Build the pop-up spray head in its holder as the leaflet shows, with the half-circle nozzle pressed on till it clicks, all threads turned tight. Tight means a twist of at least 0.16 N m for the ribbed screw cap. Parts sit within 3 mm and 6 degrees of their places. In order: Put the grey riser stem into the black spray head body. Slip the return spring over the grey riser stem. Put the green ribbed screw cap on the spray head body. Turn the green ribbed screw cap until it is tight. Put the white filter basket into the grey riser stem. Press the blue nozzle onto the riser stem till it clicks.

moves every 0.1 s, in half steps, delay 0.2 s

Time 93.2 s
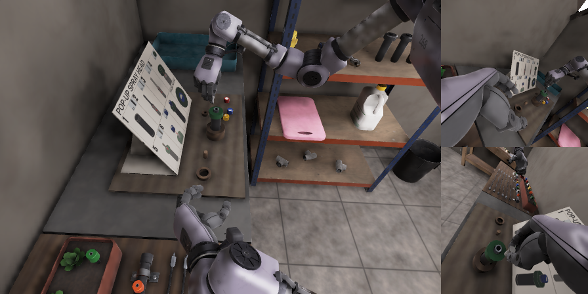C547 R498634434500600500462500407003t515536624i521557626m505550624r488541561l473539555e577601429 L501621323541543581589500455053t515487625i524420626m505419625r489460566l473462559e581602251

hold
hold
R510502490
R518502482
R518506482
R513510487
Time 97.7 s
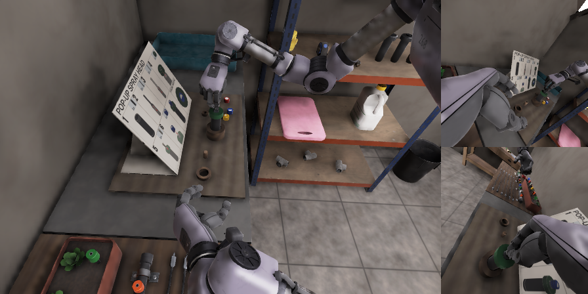C547 R503640430499600500462500407000t515541623i521552626m505550623r489540561l473538555e583604426 L500621323541543581589500455053t515487625i524420626m505419625r489460566l473462559e581602251

Rt502514494i499491496m500496498r500501498l500501498
hold
Rt502516493i499490495m500496497r500501498l500501498
Rt503518493i499489496r500501498
hold
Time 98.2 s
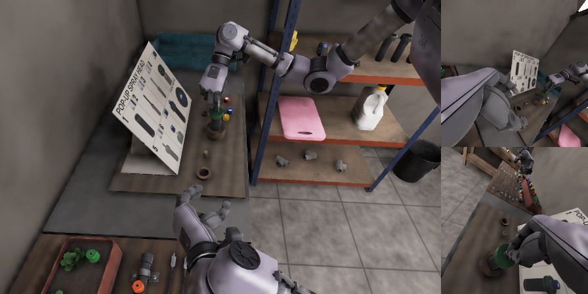C547 R503640430499600500462500407000t514541623i521552625m505548623r488542558l472539553e583604426 L500621323541543581589500455053t515487625i524420626m505419625r489460566l473462559e581602251

R504508499t503516493i499491496m500497498
R501494499t501503498i500502499m500507501r500499503l500499502
R500478508500506500500t501486500i502518501m500519502r500499505l501498506
R501466530500518500500t500478501i502519500m500523502r500499505
R513478552500534500500t500480502r500499506l500499505
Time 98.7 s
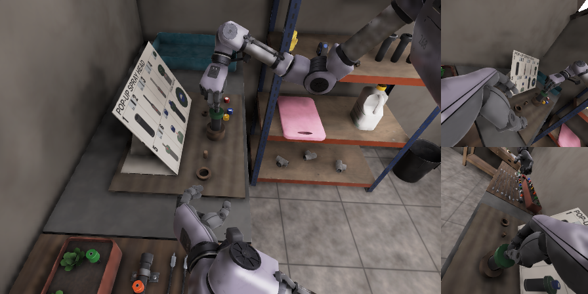C547 R503638430500600500461500408002t515540622i521557625m505556624r488541560l473538555e583604427 L500621323541543581589500455053t515487625i524420626m505419625r489460566l473462559e581602251

R529506569500552500500
R541532575500564500500l500500501
R544546578500572500500i500501500
R542552577500578500500
R541558572500580500500
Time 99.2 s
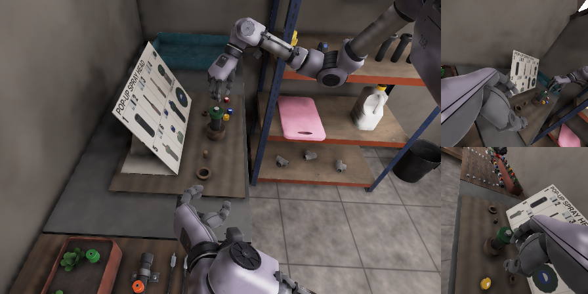C547 R511640448500600500422500437037t515521624i523572625m505573625r489540566l473538560e603606440 L500621323541543581589500454053t515487625i524420626m505419625r489460566l473462559e581602251

R536564562501572501500
R528570551501564501500
R521570535501552501500
R511560520503536500500
R504542507503522500500
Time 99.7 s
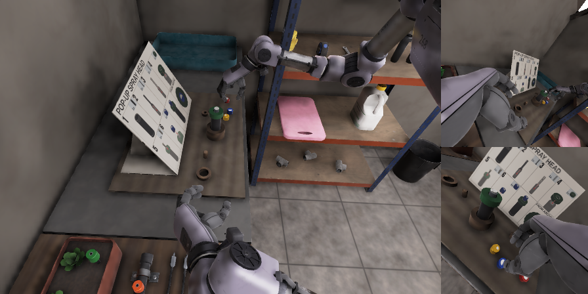C547 R520657463500600499400500494038t515520624i523573625m505573625r489540566l473538560e619607439 L500621323541543581589500455053t515487625i524420626m505419625r489460566l473462559e581602251

R501520501 L500500500
R500506500
R500502500500500500500
hold
hold
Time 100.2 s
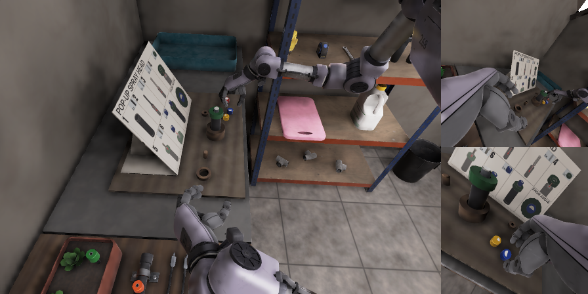C547 R520662464500600500400500504038t515520624i523573625m505573625r489540566l473538560e619609435 L501621323541543581589500455053t515487625i524420626m505419625r489460566l473462559e581602251

hold
R496512501
R493524504
R492532503
R493532501
R496530499
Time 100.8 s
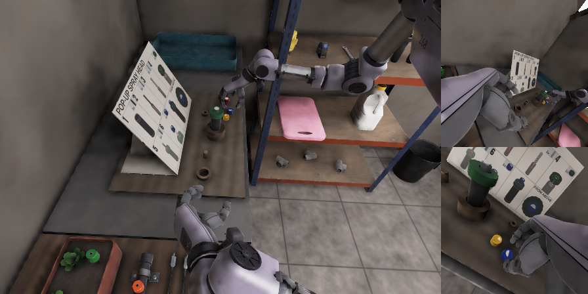C547 R519666465500600500400500504038t515520624i523573625m505573625r489540566l473538560e617609434 L501621323541543581589500455053t515487625i524420626m505419625r489460566l473462559e581602251

R500526500
hold
R500506500
hold
R500500500
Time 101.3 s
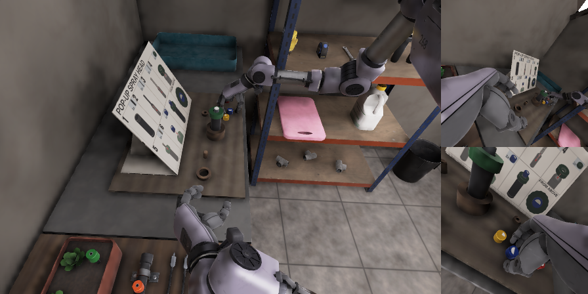C547 R519672465500600500400500504038t515520624i523573625m505573625r489540566l473538560e615610432 L501621323541543581589500455053t515487625i524420626m505419625r489460566l473462559e581602251

Rt500502500i500498500m500499500
Rt500506500i500495500m500495500
Ri499495500
Rt500505500i499495500m500495500
Rt500504500i499495500m500495500
Rt500504500i499494500m500495500
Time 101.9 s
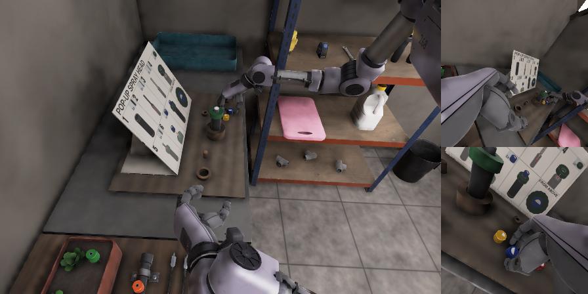C547 R519672465500600500400500504028t515526624i522568625m505569625r489540566l473538560e615610432 L501621323541543581589500455053t515487625i524420626m505419625r489460566l473462559e581602251

Rt500504500i499494500m500495500
Rt500499500i500499500m500495500
Rt500506498i500496499m500498499
Rt502521493i499490496m500493496r500500498l500500498
Rt503528490i499486495m500490495r500500497
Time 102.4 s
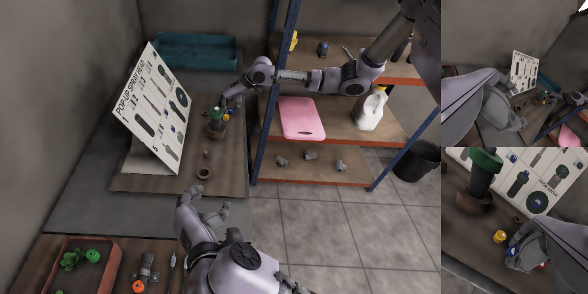C547 R519672465500600500400500504021t515527625i522563626m505562626r489540566l473538560e615610432 L501621323541543581589500455053t515487625i524420626m505419625r489460566l473462559e581602251

Rm500489495r500500497l500500497
R500498500i499486495r500500497
R500484500500498500500t503526490m500488495r500500497l500500498
R499468499500492500500t503527490r500500497l500500498
R496448496500480500500i499485495r500501497l500500498
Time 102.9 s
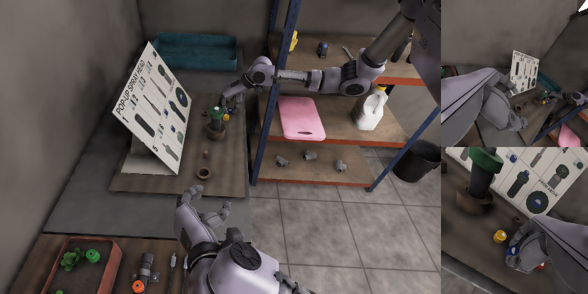C547 R519671464500600500400500504017t515530624i522562625m505562625r489540562l473538556e616610433 L501621323541543581589500455053t515487625i524420626m505419625r489460566l473462559e581602251

R493432490500466500500t503528489m500487494r500501497l500501498
R485420479500450500500t504530488i499484494m500486494l500501498
R475420466500440500500t504533486i499482493m500484493r500501498l500501498
R465426453499434499500t505534484i498481492m500484492l500501498
R461432443499430499500r500501499
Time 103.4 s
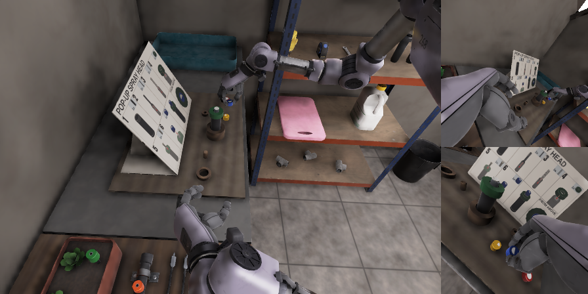C547 R516655461500600501403500475016t515531624i522562625m505562625r488541557l473539553e613606441 L501621323541542581589500455053t515487625i524420626m505419625r489460566l473462559e581602251

R456444436497430500500t505533485l500501499
R454454431497430500500
R451460428499436499500
R454464431500444500500
R461476440500458500500
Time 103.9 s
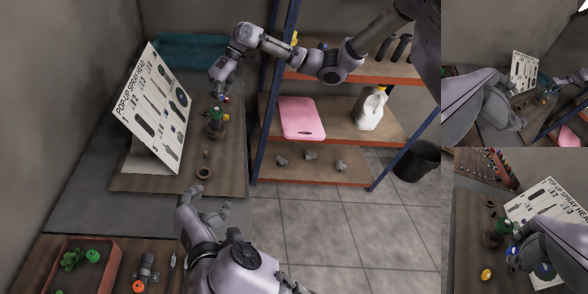C547 R505640445500600500437500422016t515531624i522562625m505562625r488543556l472540551e589603436 L501621323541543581589500455053t515487625i524420626m505419625r489460566l473462559e581602251

R470490456499472499500
R483500474499484499500
R494504491500494500500
hold
hold
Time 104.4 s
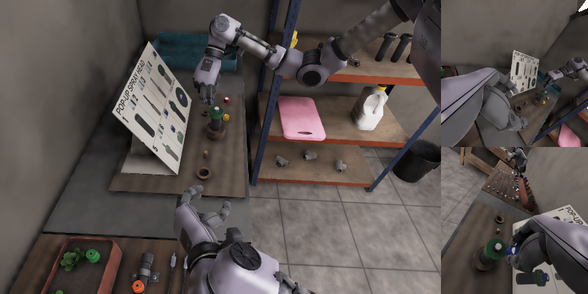C547 R497636434500600500462500408016t515531624i522562625m505562625r488543556l472540551e577600428 L500621323541543581589500455053t515487625i524420626m505419625r489460566l473462559e581602251

R500502500
hold
hold
hold
R514500492t506540479i498477490m500480490
R530500485t506542478i498476490m500479489
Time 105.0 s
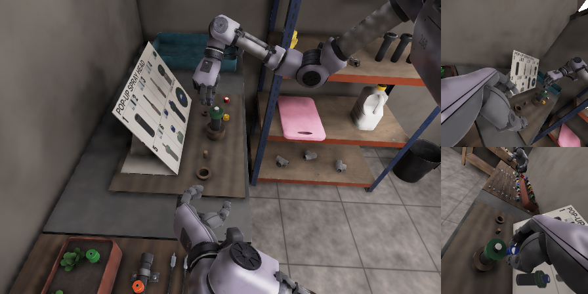C547 R497637434500600500462500408016t515531624i522562625m505562625r488543556l472540551e577600428 L501621323541543581589500455053t515487625i524420626m505419625r489460566l473462559e581602251

R534504483t506542477i498476489
R527508487
R513512493
R504516499
R503516500
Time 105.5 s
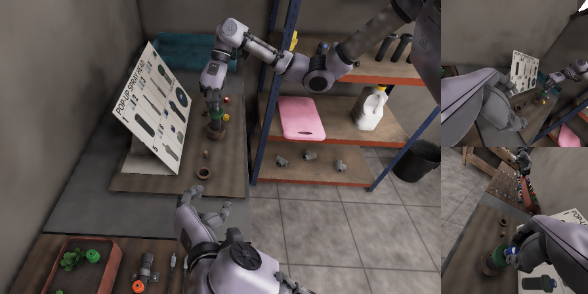C547 R504638430500600500462500408015t515532624i522562625m505563625r488543556l472540551e583604426 L501621323541543581589500454053t515487625i524420626m505419625r489460566l473462559e581602251

R503514500
R501512499
R504516499
R507520499
R508524500
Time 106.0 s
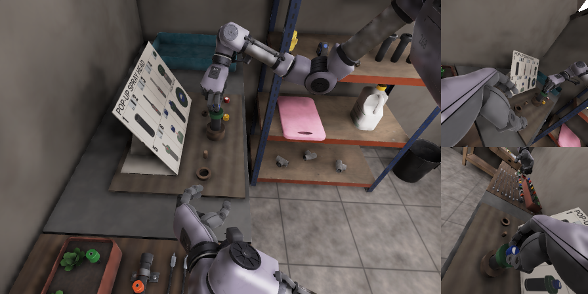C547 R504640430499600500462500408015t515532624i522561625m505563625r488543556l472540551e584605426 L500621323541543581589500455053t515487625i524420626m505419625r489460566l473462559e581602251

R510528499
R511530497
R511530497
R511530497
hold
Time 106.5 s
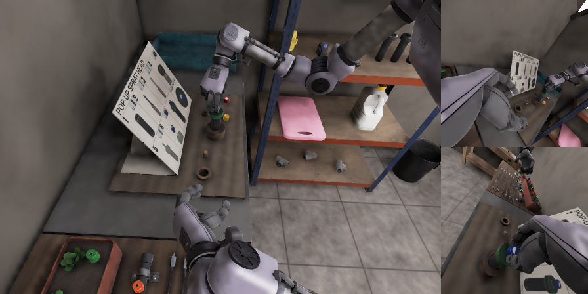C547 R504641430498600500462499408015t514531624i522561625m505562624r488543556l472540551e585605426 L500621323541543581589500455053t515487625i524420626m505419625r489460566l473462559e581602251

hold
hold
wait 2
R508520500
R506514500
R503506500
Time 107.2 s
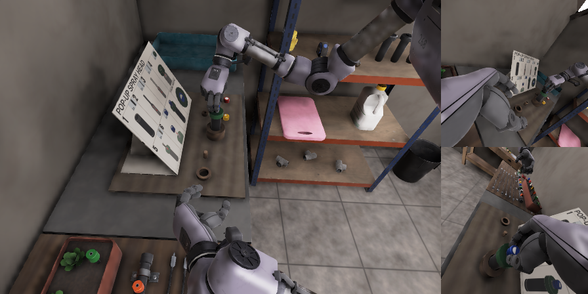C547 R504641430499600500462499407015t514531624i522561625m505562624r488543556l472540551e585605426 L500621323541543581589500455053t515487625i524420626m505419625r489460566l473462559e581602251

R501500501
R501492501
R499486501
R497488500
hold
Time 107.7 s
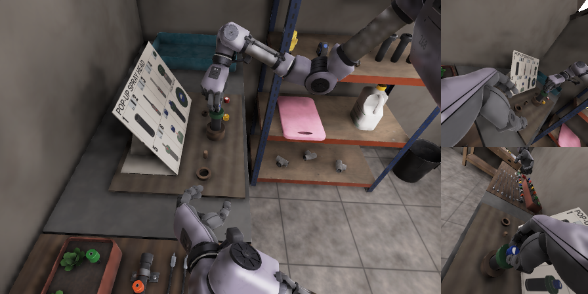C547 R504639430500600500462500408015t514531624i522561625m505562624r488543556l472540551e584605426 L501621323541543581589500455053t515487625i524420626m505419625r489460566l473462559e581602251

R500498500
hold
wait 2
R500504500
R500508500
R500508500
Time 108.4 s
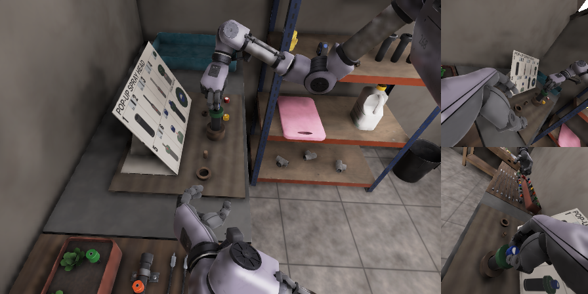C547 R504638430500600500462500408015t514531624i522561625m505562624r488543556l472540551e583604426 L501621323541543581589500455053t515487625i524420626m505419625r489460566l473462559e581602251

R500508500
hold
hold
hold
Rt503524492i499488496m500489496
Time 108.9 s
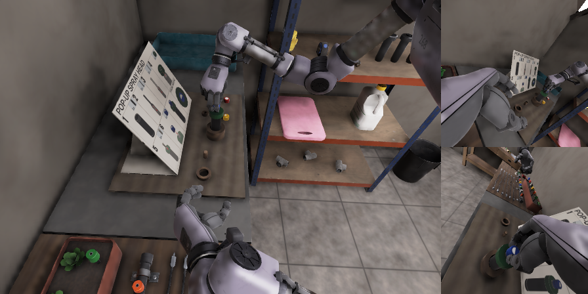C547 R504640430500600500462500408015t514531624i522561625m505562624r488543556l472540551e584605426 L501621323541543581589500455053t515487625i524420626m505419625r489460566l473462559e581602251

R500502500t500501500i500499500m500499500
Rt500499500i500501500m500501500
R501500501
R500498500t500501499
R500496500t500500499i500501500m500501500
Rt500496500i500505500m500505500
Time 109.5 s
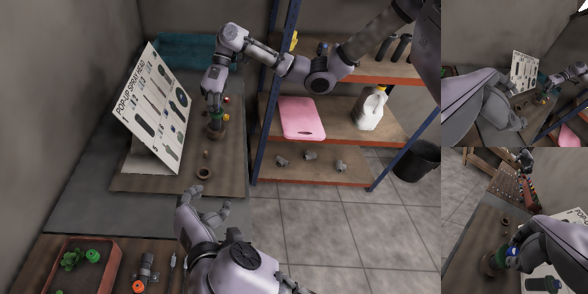C547 R504640430500600500462500408020t514528624i522563625m505564625r488543556l472540551e584605426 L501621323541543581589500455053t515487625i524420626m505419625r489460566l473462559e581602251

R500494500t501492500i501510500m500510500r500498505l500499504
R500484500t501491500i501511500m500511500r500499505l501498505
R500470503t501495500i501507500m500506500r500499505l501498506
R503452511i500502500m500501500r500499505l500499504
R504440521r500499505l500500503
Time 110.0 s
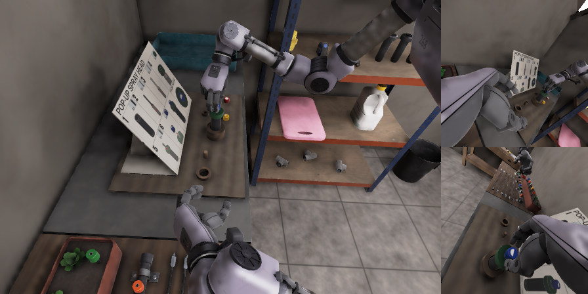C547 R504637430500600500462500408040t515520624i523573625m505575625r488541560l473538555e583604427 L501621323541543581589500455053t515487625i524420626m505419625r489460566l473462559e581602251

R507438538
R510444550
R510456547
R508468537
R504484518
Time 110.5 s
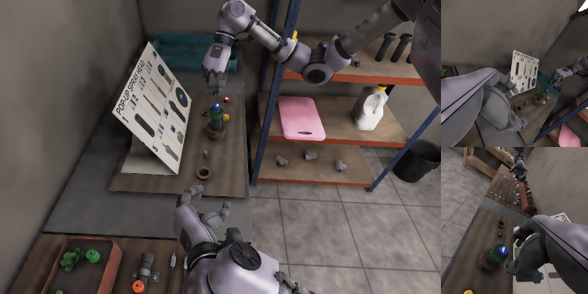C547 R506623439500600500462500408040t515519624i523574625m505574625r489540566l473538559e584600439 L501621323541543581589500455053t515487625i524420626m505419625r489460566l473462559e581602251

hold
hold
hold
hold
hold
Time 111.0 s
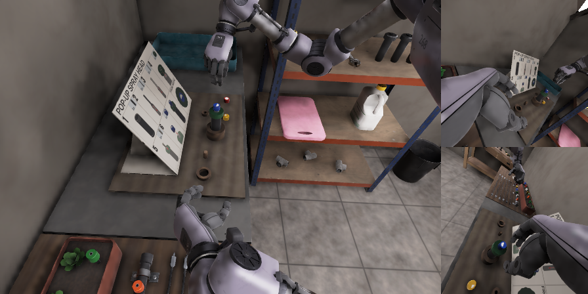C547 R507620442500600500462500408040t515519624i523574625m505574625r489540566l473538559e584598442 L501621323541543581589500455053t515487625i524420626m505419625r489460566l473462559e581602251

hold
hold
hold
hold
hold
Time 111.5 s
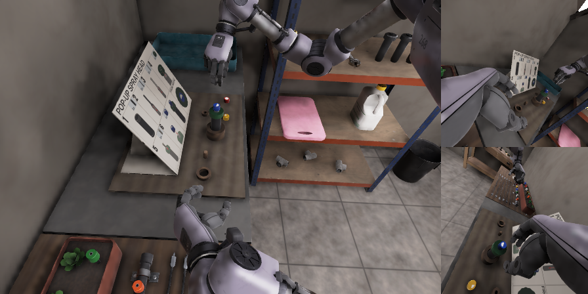C547 R507620442500600500462500408040t515519624i523574625m505574625r489540566l473538559e584598441 L501621323541543581589500455053t515487625i524420626m505419625r489460566l473462559e581602251

hold
hold
hold
hold
hold
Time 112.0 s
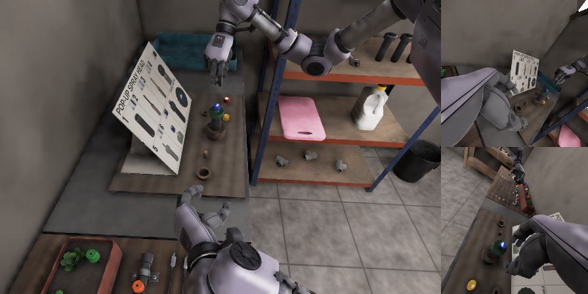C547 R507620442500600500462500408040t515519624i523574625m505574625r489540566l473538559e584598441 L501621323541543581589500455053t515487625i524420626m505419625r489460566l473462559e581602251

done
